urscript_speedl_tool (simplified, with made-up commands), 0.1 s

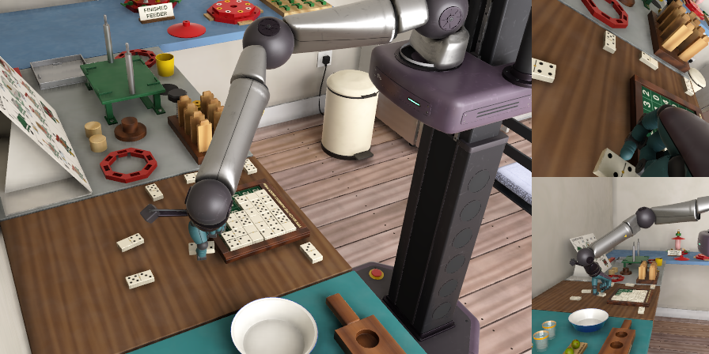R -108 836 909, 0 100 0, -14 0 99, 10, tips 18 28 107, 18 64 108, 6 44 67, -10 40 60, -21 39 54. Base. Camera 869, 2 58 81, 100 -3 0

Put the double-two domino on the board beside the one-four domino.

speedl(in_tool([-0.135, 0.209, 0.000, -0.01, 0.01, -0.34]), a=5)
rq_move(255)
set_thumb([0.000, 0.000, 0.000])
set_index([0.000, 0.000, 0.000])
set_middle([0.000, 0.000, 0.000])
set_ring([0.000, 0.000, 0.000])
set_little([0.000, 0.000, 0.000])
set_base([0.000, 0.000, 0.00])
